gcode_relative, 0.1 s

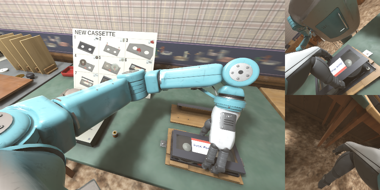R 300 -366 603, -28 0 -96, 96 0 -28, 96, tips 15 -12 123, 21 106 124, 4 106 125. L 480 33 791, 0 3 -100, 86 50 1, 83, tips 15 2 125, 21 -95 125, 4 -96 125. Base. Head 44 41. Camera 241 59 1137, 54 52 -66, 70 -72 0

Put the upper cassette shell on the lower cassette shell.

T2 G91 G1 X-0.7 Y-0.4 Z-2.0 A0.0 B0.0 C0.0 S68.0
